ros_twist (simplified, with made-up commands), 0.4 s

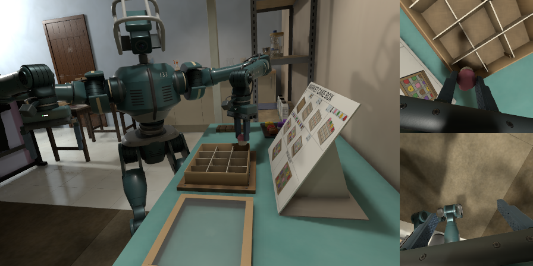R 397 -338 163, 0 0 -100, -1 -100 0, 110. L 427 256 93, 0 0 -100, -98 -18 0, 33. Base. Camera 1153 -169 373, -90 32 -29, 36 93 -9

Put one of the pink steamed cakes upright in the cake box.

right_twist: {linear: {x: 0.000, y: 0.000, z: 0.000}, angular: {x: 0.00, y: 0.00, z: 0.00}}
right_gripper: {position: 0.110}
left_twist: {linear: {x: -0.009, y: -0.011, z: -0.033}, angular: {x: 0.00, y: 0.00, z: 0.00}}
left_gripper: {position: 0.032}
cmd_vel: {linear: {x: 0.000, y: 0.000}, angular: {z: 0.000}}
